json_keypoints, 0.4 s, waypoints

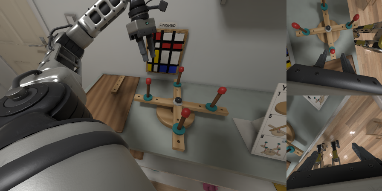R 363 -178 269, 0 0 -100, 0 -100 0, 110. L 382 360 321, 8 -33 -94, -97 -24 0, 42. Base. Head 49 41. Camera 95 64 472, 49 57 -66, 76 -65 0
{"right": {"points": [362.5, -178.4, 388.7, 362.6, -113.3, 268.8, 362.6, -243.3, 268.6]}, "left": {"points": [372.4, 399.7, 434.0, 352.1, 352.3, 321.3, 412.6, 367.1, 321.3]}, "base": [0.0, 0.0, 0.000], "head": [0.859, 0.721]}

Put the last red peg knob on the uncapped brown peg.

{"done": true}
